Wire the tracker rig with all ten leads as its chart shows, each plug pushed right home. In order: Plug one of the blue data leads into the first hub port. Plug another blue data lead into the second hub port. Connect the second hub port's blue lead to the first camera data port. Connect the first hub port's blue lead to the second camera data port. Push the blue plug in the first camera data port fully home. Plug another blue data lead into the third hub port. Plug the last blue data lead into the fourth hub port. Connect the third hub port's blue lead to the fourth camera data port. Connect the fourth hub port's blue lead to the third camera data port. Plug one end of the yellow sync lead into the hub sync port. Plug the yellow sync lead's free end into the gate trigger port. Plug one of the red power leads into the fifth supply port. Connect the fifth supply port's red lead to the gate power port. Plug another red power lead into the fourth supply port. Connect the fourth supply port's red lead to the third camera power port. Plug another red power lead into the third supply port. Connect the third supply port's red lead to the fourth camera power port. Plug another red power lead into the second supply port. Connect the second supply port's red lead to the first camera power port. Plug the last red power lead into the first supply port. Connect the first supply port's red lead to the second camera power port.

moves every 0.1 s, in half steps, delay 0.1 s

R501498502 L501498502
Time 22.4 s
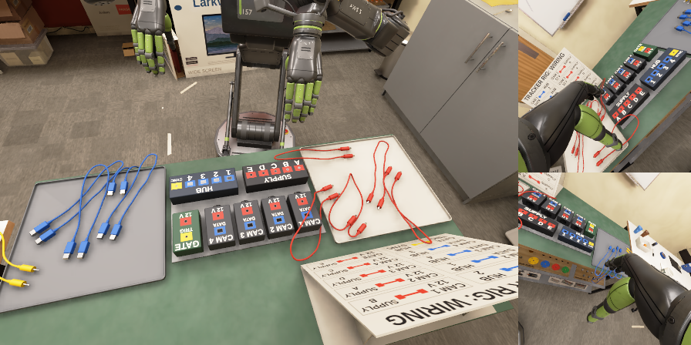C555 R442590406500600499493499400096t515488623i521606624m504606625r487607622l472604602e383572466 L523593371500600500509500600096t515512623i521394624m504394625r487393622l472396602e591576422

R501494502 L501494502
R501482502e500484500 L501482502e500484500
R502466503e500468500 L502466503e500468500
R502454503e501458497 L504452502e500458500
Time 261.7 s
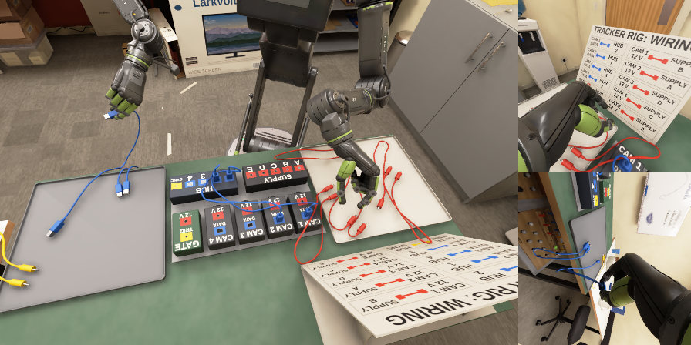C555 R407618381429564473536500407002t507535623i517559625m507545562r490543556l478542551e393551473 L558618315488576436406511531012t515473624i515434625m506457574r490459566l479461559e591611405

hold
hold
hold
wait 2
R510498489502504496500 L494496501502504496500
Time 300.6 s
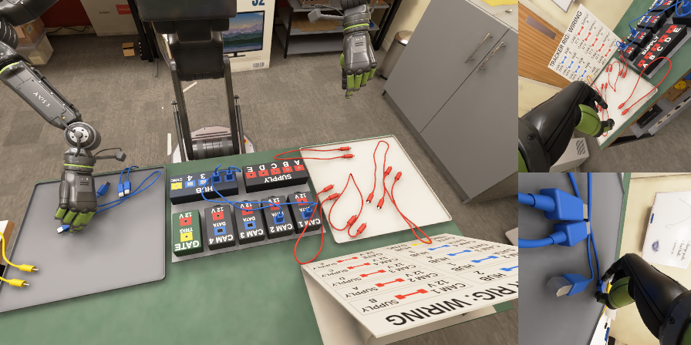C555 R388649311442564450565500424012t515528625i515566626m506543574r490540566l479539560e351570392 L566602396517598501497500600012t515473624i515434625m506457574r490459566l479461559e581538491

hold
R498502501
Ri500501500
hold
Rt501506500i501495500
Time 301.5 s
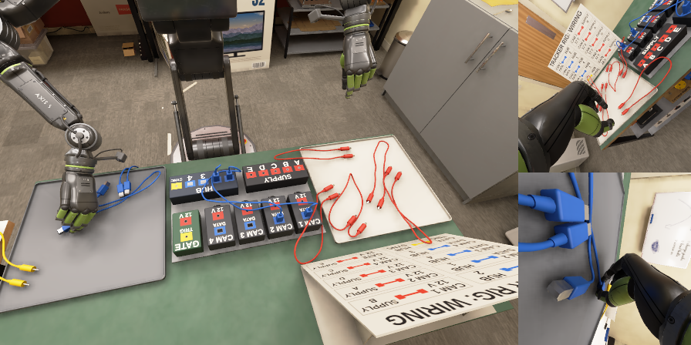C555 R388649311442564450566500424006t515532625i515563626m506544574r490540566l479539560e352570392 L566603396517599501497500600012t515473624i515434625m506457574r490459566l479461559e581538491

Rt500502499i501491499
Rt501508498i502490497m500500499l500500499
Rt502515495i503483494m500500497r500500497l501500497
Rt502521492i504479491
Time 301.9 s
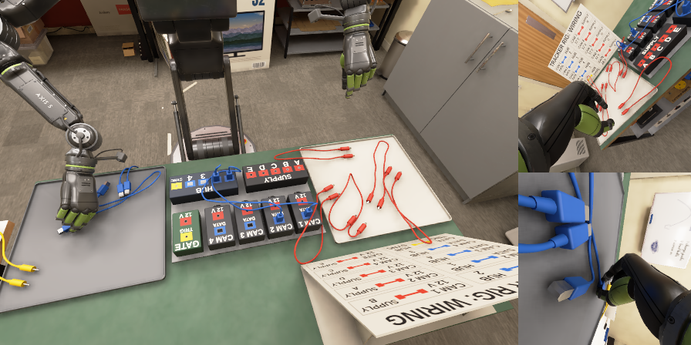C555 R388649311442564449566499425003t515535625i515561626m506544573r490540565l479539559e352571392 L566603396517598501497500600012t515473624i515434625m506457574r490459566l479461559e581538491

R496502505m500500497r500500497
R496498505t502520493i504478492m500500497r500500497l501500497e501490494
R498490504t502518494m500500497e498488497
R498482504m500500497r500500497e494486499
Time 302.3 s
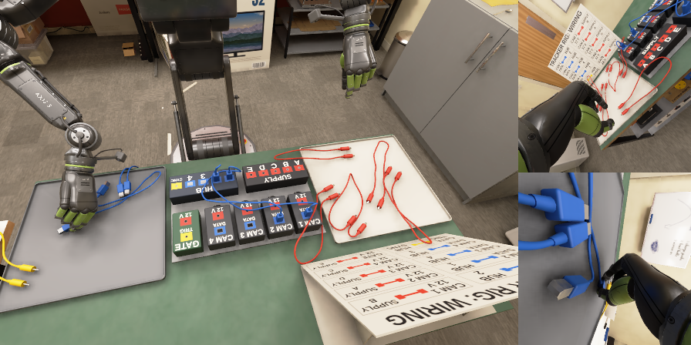C555 R388648311442564450566500424002t515536624i518561626m506544570r490540561l479539555e351569391 L566603396517598501497500600012t515473624i515434625m506457574r490459566l479461559e581538491

R498470501t502514496i500484494m500500497r500500497l500500498e489484502
R498464501t503510497i499489496m500500497l500500498e489482502
R498470501m500500497r500501497l500500498
R498478501i501490497m500500497l500501498
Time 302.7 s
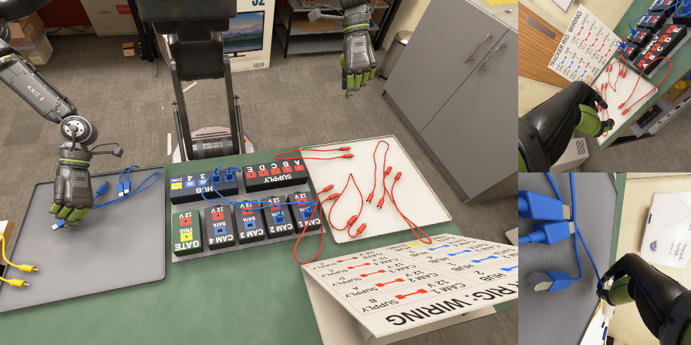C555 R388642311442564450565500424003t515534625i516560626m506544566r491540558l479539553e349566392 L566602396517598501497500600012t515473624i515434625m506457574r490459566l479461559e581538491

hold
hold
R498498501m500501499r499502499l500501499
hold
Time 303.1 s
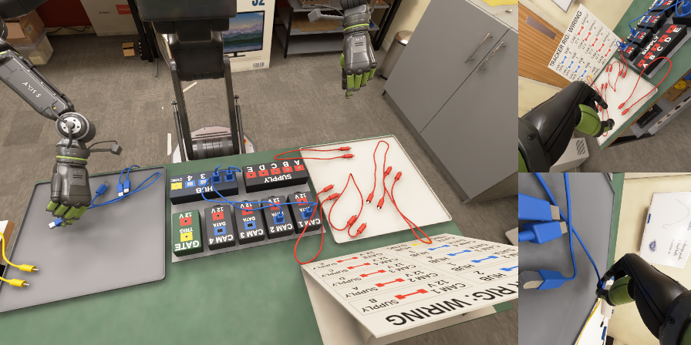C555 R388641311442564450565500424003t516534625i515560626m506544564r490541557l479540552e349565392 L566603396517598501497500600012t515473624i515434625m506457574r490459566l479461559e581538491

hold
R498470501
R500426500
R501396502t501512496i502488496l500501500
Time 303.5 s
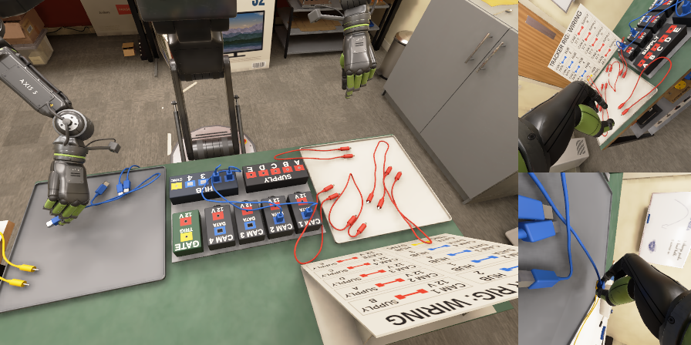C555 R388633311442564450565500424003t516534625i515560626m506545563r490542556l478541551e346561393 L566603395517598501497500600012t515473624i515434625m506457574r490459566l479461559e581538491

R499392503e474446511
R499420503t501514496i502486496
R500464500t501516495i502485495
Rt501518494i503483494m500500499
